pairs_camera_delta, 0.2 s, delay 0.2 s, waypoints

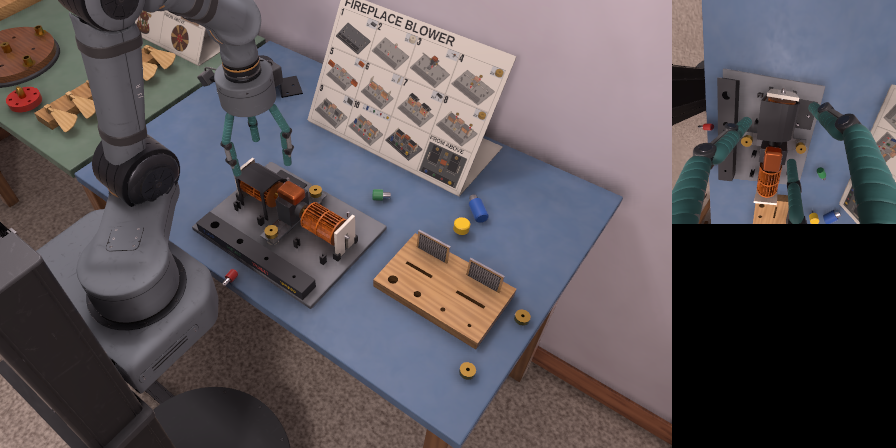R -149 -133 1177, 5 64 77, -23 -74 63, 99. Base. Camera 940, -3 -65 -76

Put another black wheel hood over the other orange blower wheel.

position x=+0 y=+0 z=+1 rotation rx=-0.8 ry=-0.6 rz=+0.5 grip=-1 | base forward=+0 left=+4 turn_left=+0.0
